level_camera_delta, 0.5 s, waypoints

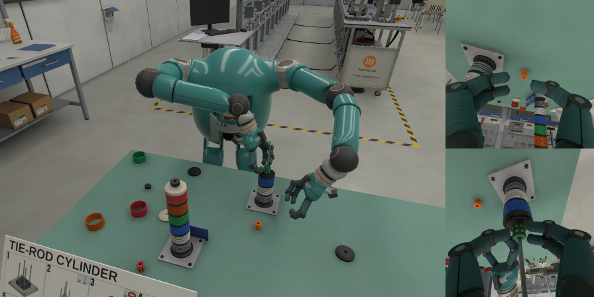R 149 591 803, 42 89 -18, 51 -6 86, 24, tips 0 -23 129, 12 18 130, -12 18 131. L 214 651 677, -49 86 12, -9 9 -99, 30, tips 0 24 129, 12 -23 131, -12 -23 131. Base. Camera 746, 0 54 84, 100 -1 0

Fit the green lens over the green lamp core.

R335502586499471500535t500484507i500520509m500520508 L499500500500500500501t500500500i500500500m500500500
